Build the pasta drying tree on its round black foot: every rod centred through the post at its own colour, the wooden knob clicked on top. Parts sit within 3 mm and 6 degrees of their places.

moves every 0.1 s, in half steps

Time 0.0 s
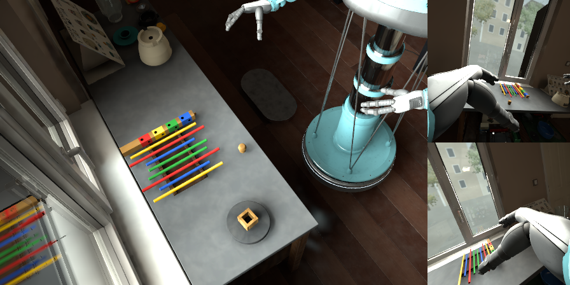C560 R497762514463542417407474528096t515488623i521606624m504606625e579706585 L597768438431549553570526566096t515512623i521394624m504394625e703711441

hold
R498500498
R496500491506496501500
R488500477511490504500
R479500461519484508500
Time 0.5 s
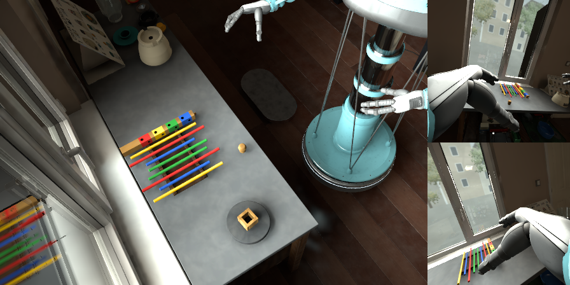C560 R496762512465545418407472524096t515488623i521606624m504606625e578706584 L597768438431549553570526566096t515512623i521394624m504394625e703711441

R474500448529480510500e466512487
R470496439536474516500
R466490430541466521500
R463484423546460526500
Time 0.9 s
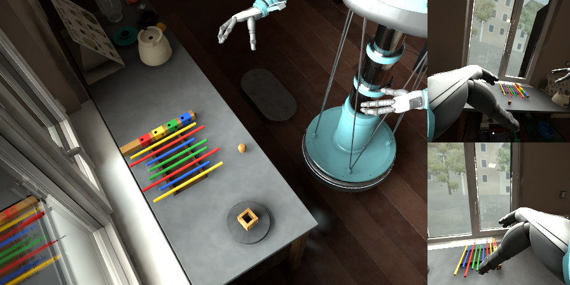C560 R490762499475561425409459497096t515488623i521606624m504606625e569710580 L597768438431549553570526566096t515512623i521394624m504394625e703711441

R461476420551454531500
R461466422552450537500e426504474
R462458427552446544500e425500470
R463448431553442550500e427498467
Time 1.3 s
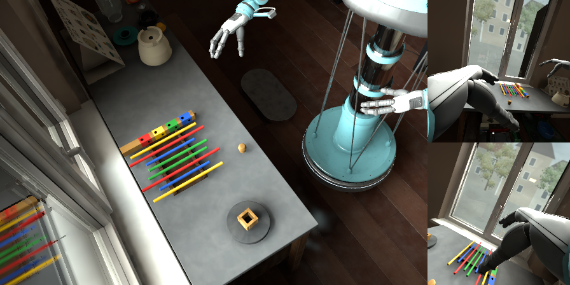C560 R482756483479580444432447449096t515488623i521606624m504606625e555711574 L597768438431549553570526566096t515512623i521394624m504394625e703711441

R463440441552440554500e427494467
R467436452549440557500e429488469
R469432463545442558500e435482470
R471430472544444556500e439480471
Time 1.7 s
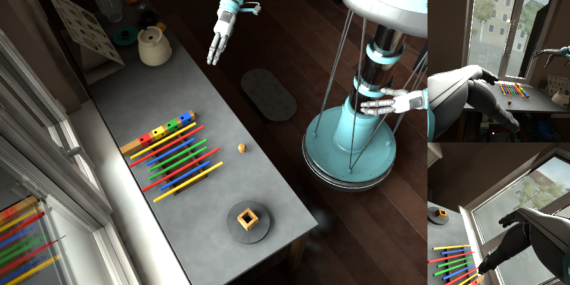C560 R474742473464586463485456412096t515488623i521606624m504606625e540709567 L597768438431549553570526567096t515512623i521394624m504394625e703711441

R473430480538446553500e442478474
R476434487533450550500e450478477
R479438492528456545500e459478481
R484446497525462538500e464480484
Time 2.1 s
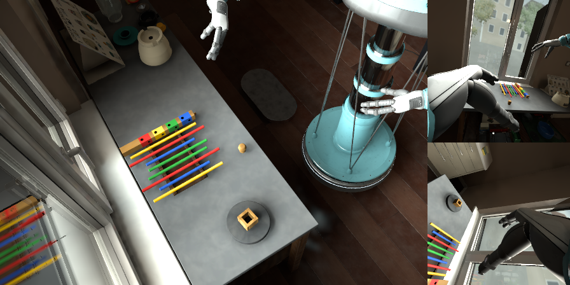C560 R468728470446577467532483407096t515488623i521606624m504606625e529704562 L597768438431549553570526566096t515512623i521394624m504394625e703711441

R488458500518470530500e472484488
R492470500514478521500e481488492
R494482501508488512500e489492494
R498492502503494505500e496496497
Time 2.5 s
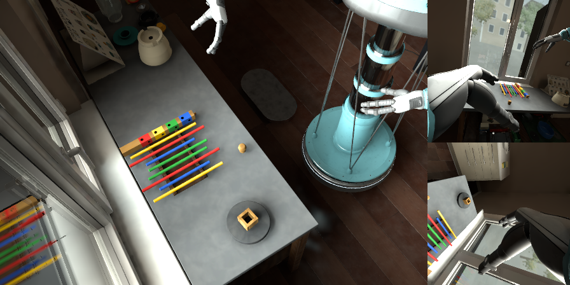C560 R466720470439571465549500413096t515488623i521606624m504606625e525701560 L597768438431549553570526566096t515512623i521394624m504394625e703711441

Re498500500
R500500500
hold
hold
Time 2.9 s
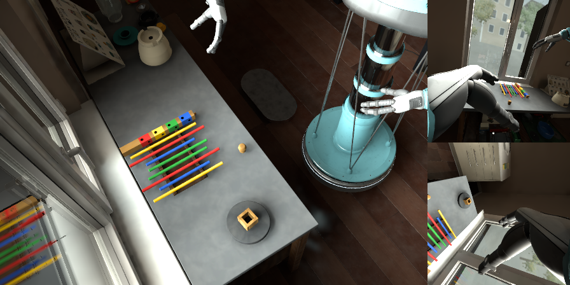C560 R466720470439571465550500413096t515488623i521606624m504606625e524701560 L597768438431549553570526566096t515512623i521394624m504394625e703711441

B503495500
B510485500
B519472500
B526462500
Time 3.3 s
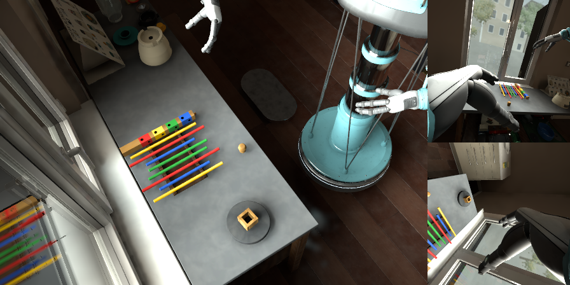C560 R460719470438570465550500413096t515488623i521606624m504606625e517701560 L591768438431549553570527567096t515512623i521394624m504394625e695711442

B531455500
B532453500
B531454500
B528459500
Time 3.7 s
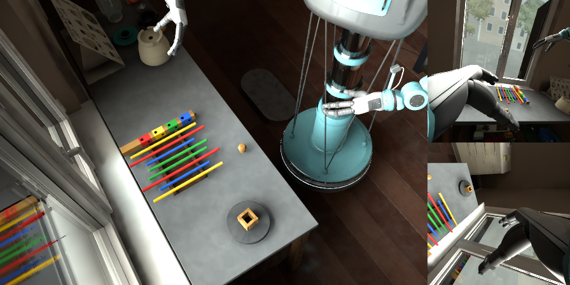C560 R434720471439571465550500413096t515488623i521606624m504606625e493701561 L565768439431549553570526566096t515512623i521394624m504394625e671711442

B523467500
B515477500
B507490500
hold
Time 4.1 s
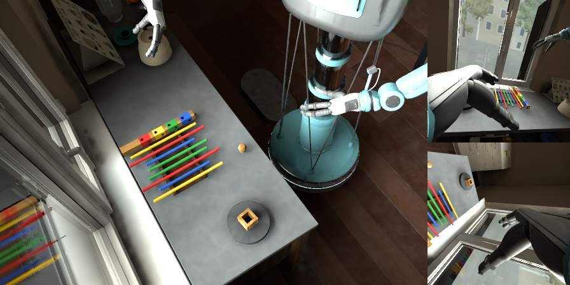C560 R420721472439571465550500413096t515488623i521606624m504606625e479701561 L551769439431549553570526566096t515512623i521394624m504394625e657711443

hold
hold
hold
hold
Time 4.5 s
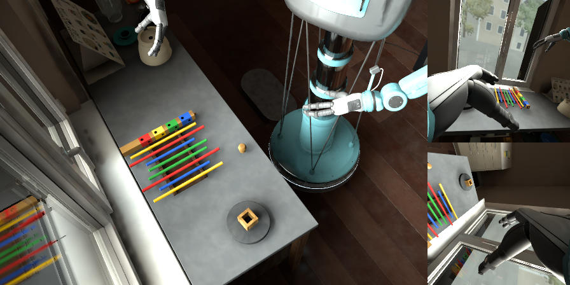C560 R422720471439571465550500413096t515488623i521606624m504606625e480701561 L553768439431549553570526566096t515512623i521394624m504394625e658711443

hold
hold
hold
hold
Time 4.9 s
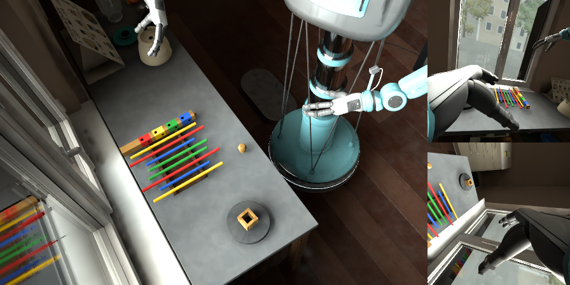C560 R422720471439571465550500413096t515488623i521606624m504606625e480701561 L553768439431549553570526566096t515512623i521394624m504394625e658711443

hold
R500502500 L500502500
R502508500e497502505 L500508500e500508498
R500516500e494508509 L500516500e501514496
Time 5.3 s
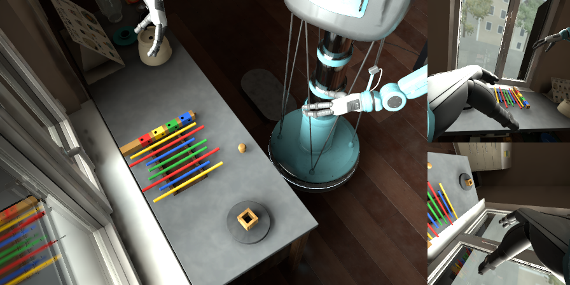C560 R422721472439571465550500413096t515488623i521606624m504606625e480702562 L553769439431549553570526566096t515512623i521394624m504394625e658711442

R500522500e492514509 L500522500e501520494
R500528500e494520507 L500528500e501526494
R500534500e494526507 L500534500e501534496
R500540500e494532507 L500540500e499538496
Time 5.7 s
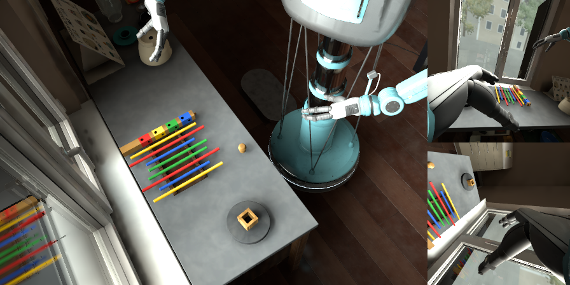C560 R422727471439571465550500413096t515488623i521606624m504606625e478706563 L553775439431549553570526566096t515512623i521394624m504394625e658717441

R500546500e495534505 L500546500e496542497
R500552500e497536505 L500552500e494544499
R500550500e497538505 L500548500e496544497
R500546500e497538504 L500544500e499542496
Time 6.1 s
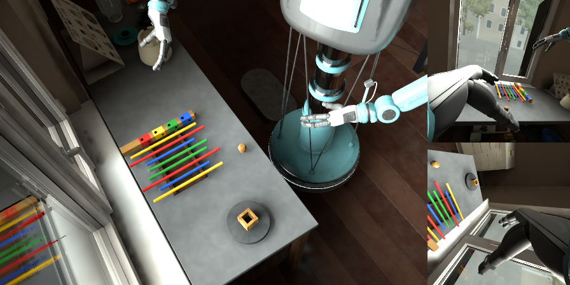C560 R422738472439571465550500413096t515488623i521606624m504606625e478714565 L553786439431549553570526566096t515512623i521394624m504394625e657726441

R500540500e495536503 L500542500e501540496
R500542500e497536504 L500544500e498542498
R500542500e495536503 L500540500e500540498
R500542500e495536503 L500540500e500540498
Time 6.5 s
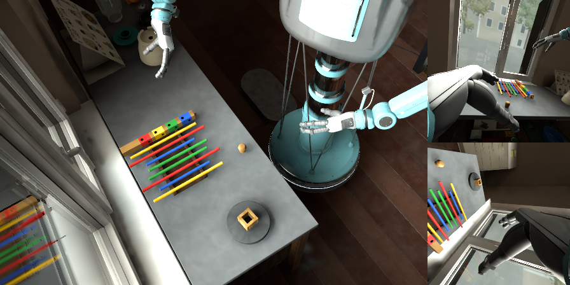C560 R422747471439571465550500413096t515488623i521606624m504606625e477722565 L553795439431549553570526566096t515512623i521394624m504394625e657735440

R500542500e497538504 L500542500e500540498
R500540500e496538501 L500542500e501540496
R500542500e495538503 L500542500e501542496
R500542500e495538503 L500542500e501542496
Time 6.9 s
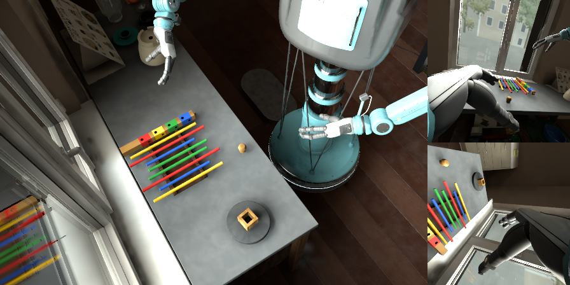C560 R422756471439571465550500413096t515488623i521606624m504606625e476730566 L553804439431549553570526566096t515512623i521394624m504394625e657744440

R500544500e496538501 L500544500e500542498
R500542500e496538501 L500542500e500540498
R500542500e496536501 L500540500e501540496
R500540500e496536501 L500540500e501540496
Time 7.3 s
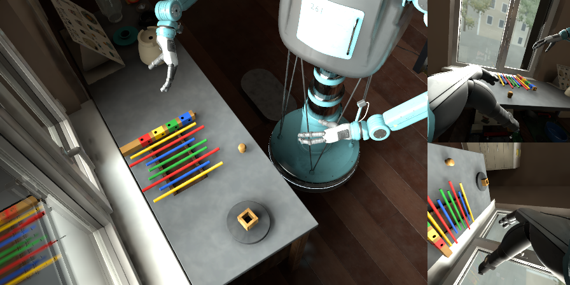C560 R422765471439571465550500413096t515488623i521606624m504606625e476738567 L553813439431549553570526567096t515512623i521394624m504394625e657753439

R500542500e496538501 L500544500e498542498
R500542500e496538501 L500544500e500542498
R500542500e495536503 L500540500e501540496
R500540500e495536503 L500538500e501538496
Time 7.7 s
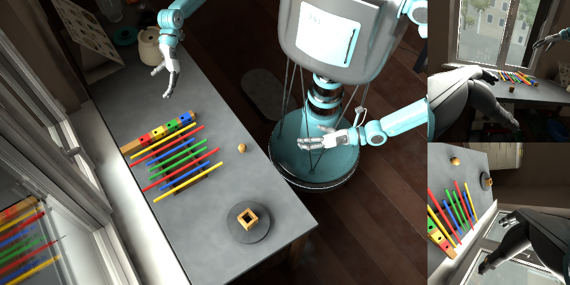C560 R422774471439571465550500413096t515488623i521606624m504606625e475746567 L553822439431549553570526567096t515512623i521394624m504394625e657762438

R500544500e496536501 L500542500e499540496
R500544500e496538501 L500544498e499542496
R500544500e496538501 L500544500e499542496
R500540500e496536501 L500540500e501540496
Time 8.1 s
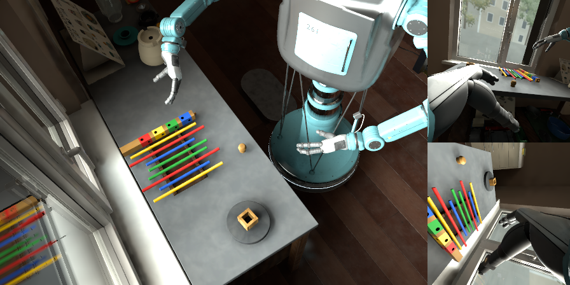C560 R422783471439571465550500413096t515488623i521606624m504606625e474754568 L553831439431549553570526567096t515512623i521394624m504394625e657771437

R500542500e496536501 L500542500e500540498
R500540500e496536501 L500542500e500540498
R500540500e496536501 L500540500e501540496
R500540500e496536501 L500540500e501540496
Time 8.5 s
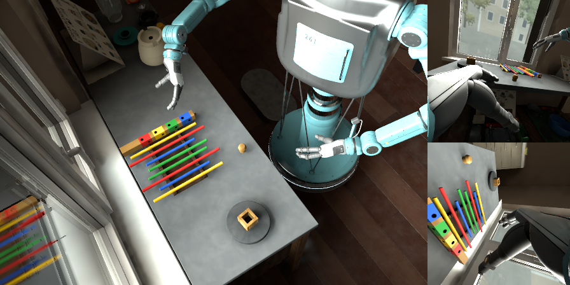C560 R422792471439571465550500413096t515488623i521606624m504606625e473762569 L553840439431549553570526566096t515512623i521394624m504394625e657780437

R500544500e496536501 L500544500e499542496
R500544500e496536501 L500542500e499540496
R500542500e496536501 L500542500e499540496
R500540500e496536501 L500542500e499540496
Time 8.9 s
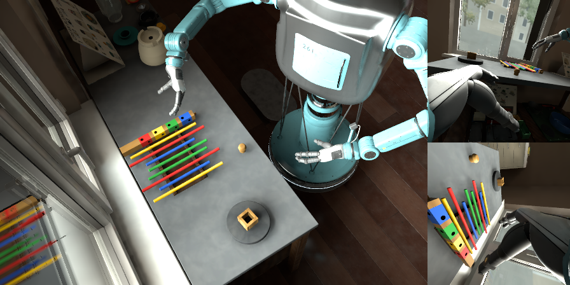C560 R422801471439571465550500413096t515488623i521606624m504606625e473769569 L553849439431549553570526566096t515512623i521394624m504394625e657788436

R500542500e496536501 L500542500e499540496
R500540500e496534501 L500540500e501540494
R500542500e496536501 L500542500e499540494
R500542500e498536502 L500540500e499540494
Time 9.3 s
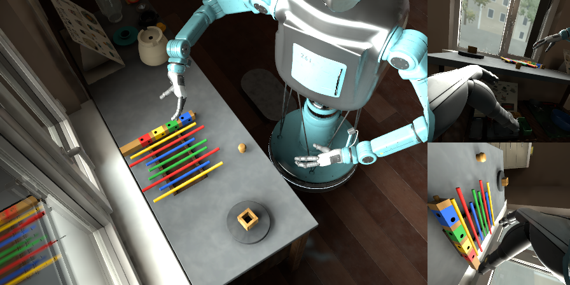C560 R422810471439571465550500413096t515488623i521606624m504606625e472777570 L553858439431549553570526566096t515512623i521394624m504394625e656797435

R500536500e496534501 L500536500e501538494
R500528500e495532503 L500530500e506534493
R500522500e498524502 L500522500e503526495
R500516502e498512502 L500516500e501516496
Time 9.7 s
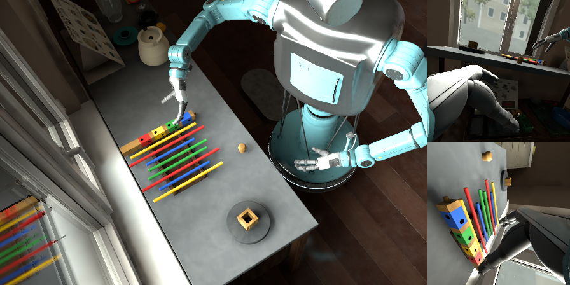C560 R422817471439571465550500413096t515488623i521606624m504606625e471784570 L553865439431549553570526567096t515512623i521394624m504394625e657804433

L500510500e498508498
hold
hold
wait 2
Ri501500500
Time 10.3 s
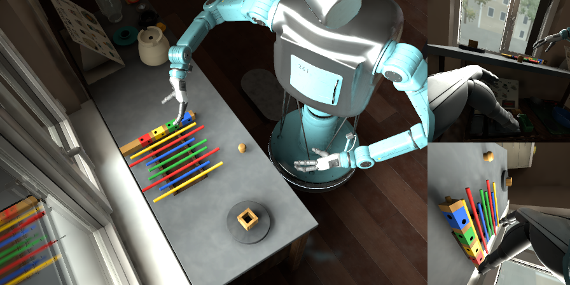C560 R422817472439571465550500413096t515488623i522605624m504606625e471784570 L553866439431549553570526566096t515512623i521394624m504394625e657805433

Rm501500500 L500500500
Ri502500500m502500500
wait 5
R502498500t500504501i500493501m500496500 L508490479500510498500
R504496503t500509501i500487501m500490500 L520478455502522498500
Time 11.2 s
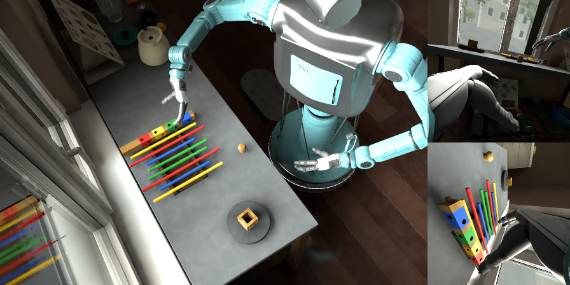C560 R422817472439571465550500413096t515489623i523603625m506605625e471784570 L553865438433549555572526565096t515512623i521394624m504394625e657804430

R503498505t500511501i501486501m500488500 L529464428502534498500
R499502504500502500500t500513500i501489500m500488500 L537452412502538498500
R496506501t500512500i500489500m500488500 L538438404502532498500
R492510498t500512500i500489500m500488500 L534430407500524500500
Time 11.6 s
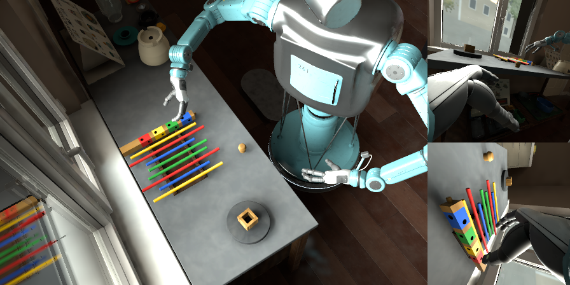C560 R422817472438571465549500413069t515504624i524586626m506590625e472784571 L561855421448549570585524546096t515512623i521394624m504394625e656790407

R489512496t500513500i500489500m501488500 L526422413497512505500
R489512496t500511500i500495500m501489500 L519416420494500509500
R489512496t500503500i500495500m500495500 L511408427494486511500
R491512496t500502500m500496500 L506404434491476514500
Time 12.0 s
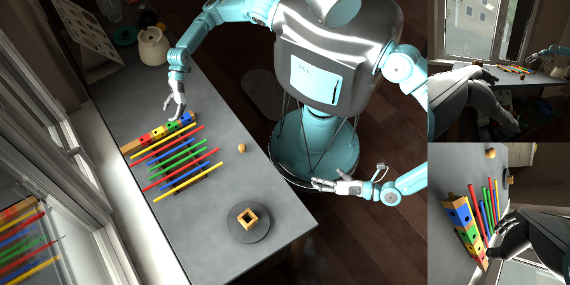C560 R419820471438571465549500413045t515517624i524576626m507576625e471785569 L566837403446549569584530544096t515512623i521394624m504394625e660776401

R491510494 L500402439489466516500
R493508494t500511499i499495499m500494499 L494402442488460518500
R495508497t500501500i500500499m500499500 L488404438485456513500
R495508497t500499500i500501500m500501500 L486410432484456509500
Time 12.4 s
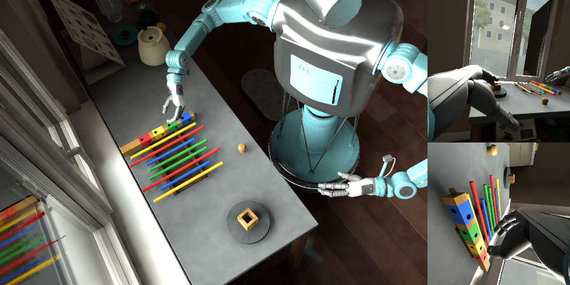C560 R418822470438571465549500413035t515522624i523572625m507572625e470785568 L564816389425548546565544561096t515512623i521394624m504394625e669765403

R495506497t500497500 L483420425482458500500
R496504497 L478434420481460494500
R498502500 L480458437486472491500
R498502500 L489480457492484490500
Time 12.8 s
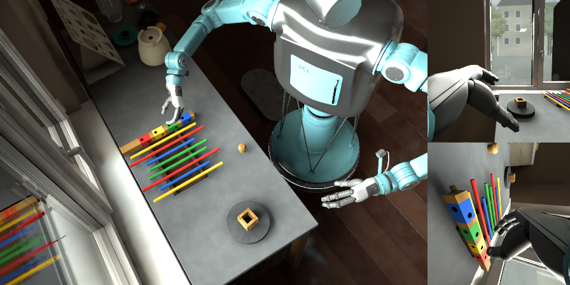C560 R417823470438571465549500413040t515519624i524574625m507574625e469785567 L560802373418555518549551571096t515512623i521394624m504394625e671759404

L490492467494490491500
L490494469493490493500
R498502500 L492494468494490491500
L492494472496492491500
